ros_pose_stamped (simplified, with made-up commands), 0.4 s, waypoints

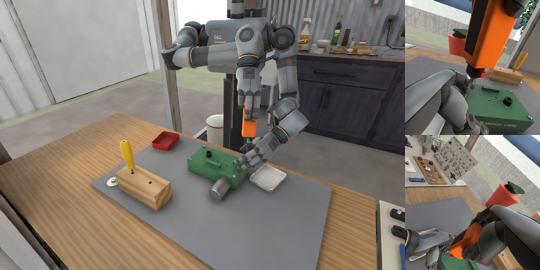R 554 204 258, 1 -1 -100, 96 27 0, 36, tips 17 20 124, 26 72 124, 6 72 125, -14 42 57. L 552 183 85, 9 -79 -61, -100 -9 -3, 80, tips 17 1 123, 28 -95 125, 6 -95 125, -13 -41 67. Camera 1143 325 548, -76 -38 -53, -42 91 -4
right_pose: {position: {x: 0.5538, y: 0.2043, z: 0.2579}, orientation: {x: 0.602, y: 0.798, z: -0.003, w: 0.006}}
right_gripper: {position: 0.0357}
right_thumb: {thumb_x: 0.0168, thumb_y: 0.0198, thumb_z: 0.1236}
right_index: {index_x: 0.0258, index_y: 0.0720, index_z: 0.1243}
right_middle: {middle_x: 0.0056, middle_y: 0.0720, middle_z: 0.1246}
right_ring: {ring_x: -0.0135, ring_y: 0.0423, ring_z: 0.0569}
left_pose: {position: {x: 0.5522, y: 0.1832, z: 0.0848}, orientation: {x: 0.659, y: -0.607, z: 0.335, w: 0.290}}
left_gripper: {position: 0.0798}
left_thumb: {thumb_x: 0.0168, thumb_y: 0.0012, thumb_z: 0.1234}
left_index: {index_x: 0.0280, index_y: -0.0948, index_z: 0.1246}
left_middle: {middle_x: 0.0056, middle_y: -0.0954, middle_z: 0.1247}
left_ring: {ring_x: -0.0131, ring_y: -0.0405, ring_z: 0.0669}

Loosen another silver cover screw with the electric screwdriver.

right_pose: {position: {x: 0.5557, y: 0.2046, z: 0.2555}, orientation: {x: 0.602, y: 0.798, z: -0.007, w: 0.005}}
right_gripper: {position: 0.0211}
right_thumb: {thumb_x: 0.0200, thumb_y: 0.0511, thumb_z: 0.1144}
right_index: {index_x: 0.0249, index_y: 0.0567, index_z: 0.1205}
right_middle: {middle_x: 0.0056, middle_y: 0.0559, middle_z: 0.1194}
right_ring: {ring_x: -0.0133, ring_y: 0.0415, ring_z: 0.0574}
left_pose: {position: {x: 0.5532, y: 0.1835, z: 0.0796}, orientation: {x: 0.662, y: -0.605, z: 0.329, w: 0.297}}
left_gripper: {position: 0.0791}
left_thumb: {thumb_x: 0.0168, thumb_y: 0.0020, thumb_z: 0.1238}
left_index: {index_x: 0.0280, index_y: -0.0949, index_z: 0.1246}
left_middle: {middle_x: 0.0056, middle_y: -0.0934, middle_z: 0.1247}
left_ring: {ring_x: -0.0132, ring_y: -0.0405, ring_z: 0.0672}
